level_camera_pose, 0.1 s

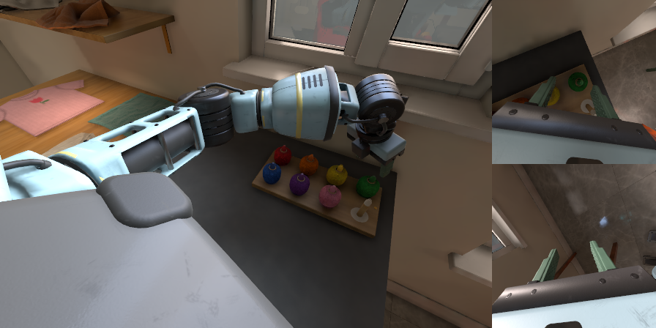R 393 608 -224, 34 87 34, -64 48 -60, 60. L 316 386 384, 40 90 17, 42 -1 -91, 67. Base. Head 46 46. Camera 1263, 0 72 70, 100 0 0
R598652194534587534436548440060 L579596346540590517542499409067 B500500500 E500500

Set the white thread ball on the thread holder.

L572596350539590519547499411067
